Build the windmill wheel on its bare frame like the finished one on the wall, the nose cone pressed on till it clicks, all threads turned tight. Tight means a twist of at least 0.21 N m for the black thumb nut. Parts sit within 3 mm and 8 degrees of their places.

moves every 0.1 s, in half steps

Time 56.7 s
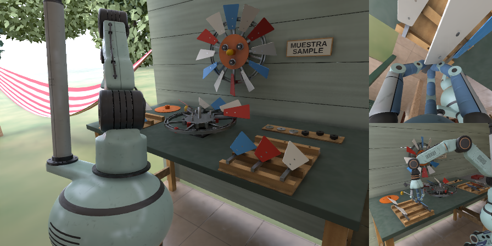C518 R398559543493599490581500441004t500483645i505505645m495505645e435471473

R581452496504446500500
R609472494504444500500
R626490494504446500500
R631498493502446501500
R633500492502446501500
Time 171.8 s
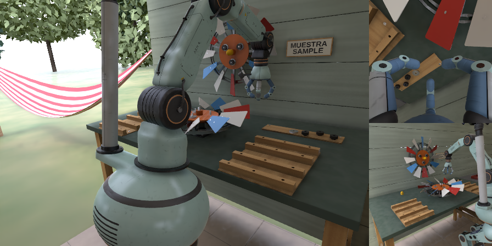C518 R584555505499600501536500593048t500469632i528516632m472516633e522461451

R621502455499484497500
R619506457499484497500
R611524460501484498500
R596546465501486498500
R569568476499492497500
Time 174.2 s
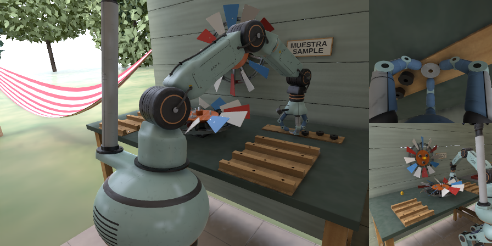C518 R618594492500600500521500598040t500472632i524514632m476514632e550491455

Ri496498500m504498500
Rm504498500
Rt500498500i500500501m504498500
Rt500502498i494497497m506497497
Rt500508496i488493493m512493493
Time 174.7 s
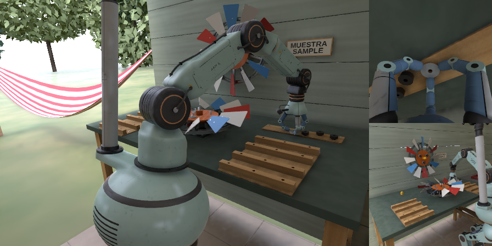C518 R618594492500600500521500598033t500475632i521512632m479512632e550491455

Rt500513493i483490488m516491488
Ri484491490m515491490
hold
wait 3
R500494500
R500484500
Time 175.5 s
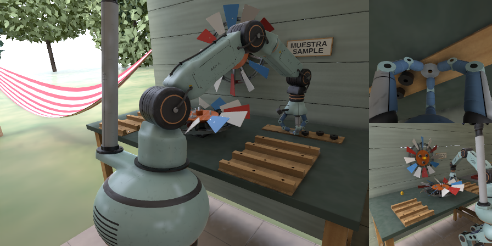C518 R618594492500600500521500598031t500476632i520512631m480512632e550491455

R500472500
R501464498
R500458500
R500460500
R500474500
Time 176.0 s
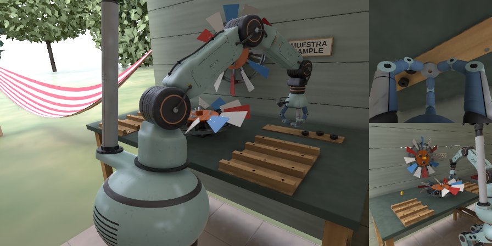C518 R618585492500600500521500598031t500476632i520512631m480512632e548486454

R500490500
hold
Ri485490490m515490489
R500500500
hold
hold
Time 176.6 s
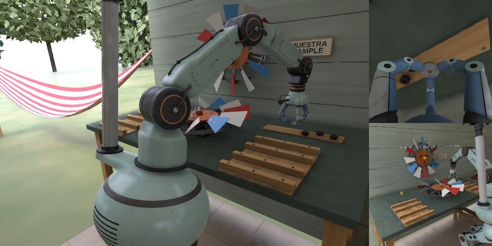C518 R618583492500600500521500598031t500476632i520512631m480512632e548486454

R500476500500502500500
R500448500500504500500
R497420501500506500500
R492406504499506502500
R467408509499510502500
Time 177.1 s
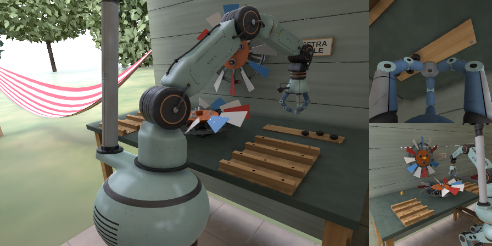C518 R617570492500600500524500597031t500476632i520511631m480512632e544480452

R438424517500514500500
R407450525500516500500
R386478532499518502500i486491491m514489490
R379496534499518502500
R379500534500518500500
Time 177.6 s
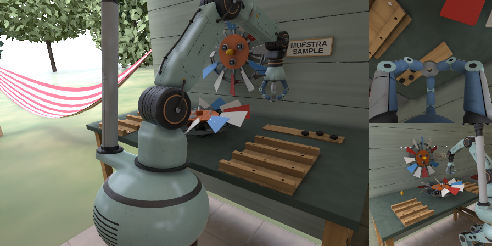C518 R591557499500600500539500592030t500476632i520510632m480512632e527464450

R379502534501518503500
R376502535501518503500
R377502533499518502500
R374500534499518502500t500513492m514488490
R379500534501518503500
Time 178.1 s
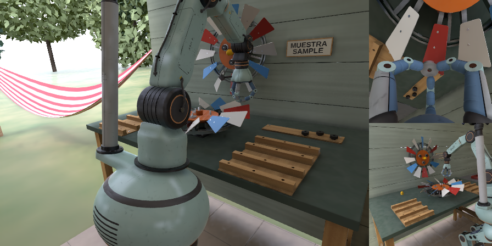C518 R558557509501600500554500584030t500476632i520510632m480512632e511454448

R379502534501518503500
R388502531499516502500
R400502527499514502500
R424502521499510502500m513487489
R449500515501508503500
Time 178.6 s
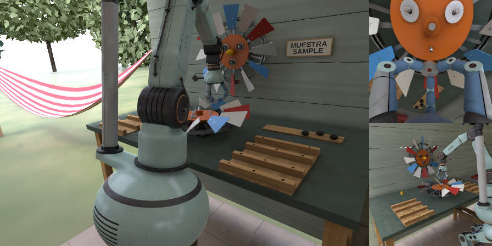C518 R529558516501600500566500576030t500476632i519510632m480512632e502451447

R478500509
R493500502
hold
hold
hold
hold
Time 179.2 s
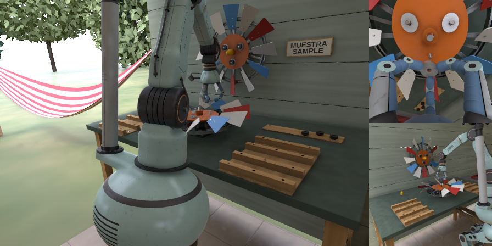C518 R526558517500600500567500574030t500475633i519510631m479511632e501451447

hold
R499520502
R497538503t500514490i488492491
R497544503
R499540502
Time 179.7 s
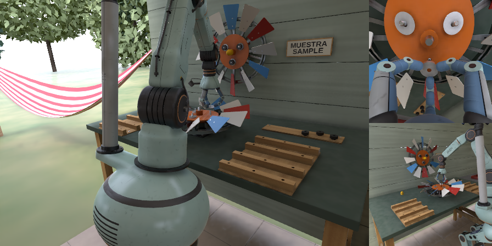C518 R526565518500600500567500574030t500475633i519510631m479511632e502453450

R500530500
R500520500
R500516500
R500516500
R500520500
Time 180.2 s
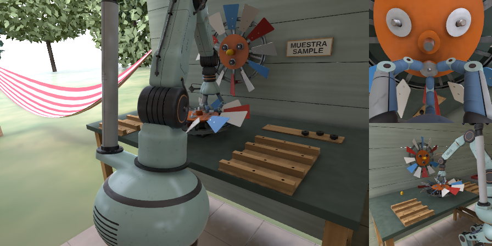C518 R526571518500600500567500574030t500475633i519510631m479511632e503455453

R500522500i489492492
hold
R500502500
hold
R500500500
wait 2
Rt500508495i494496496m507493495
R500498500t500499500i499500500m501500500
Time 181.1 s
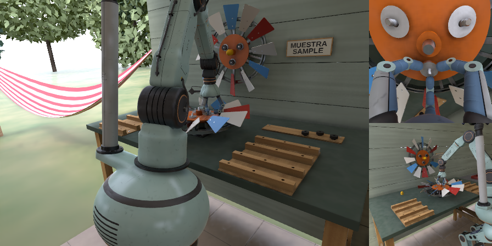C518 R526573518500600500567500574030t500475633i519510632m479511632e504456455

Rt500498500i502501500m498501500
Rt500495500i504502500m496502500
Rt500493500i508505500m493504500
R500496500t500495500
R500482500i505504501m497503500
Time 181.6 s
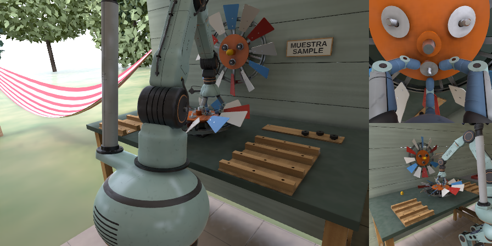C518 R526573518500600500567500574043t500469632i525514632m474514632e504456454

R500466500
R500452500
R500444500
R500450500
R500464500
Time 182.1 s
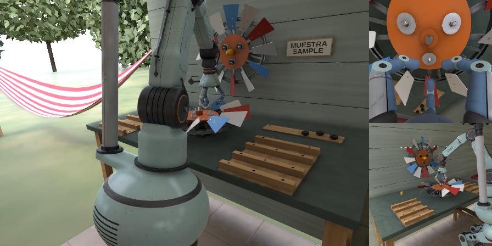C518 R526561518500600501567500574047t500468632i527516632m473515632e501452448

R500482500
hold
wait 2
Rt500499502i502501502m498501502
Rt500488510i511506510m489507510
Rt500474514i527515515m473516515
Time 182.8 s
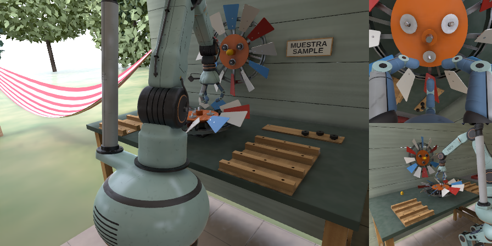C518 R526558518500600500567500574053t500465636i530517636m470517635e501451447

Rt500458512i536521512m464521512
Rt500466506i532519505m468518505
Rt500477500i520512499m480512500
Rt500489498
Rm497502499
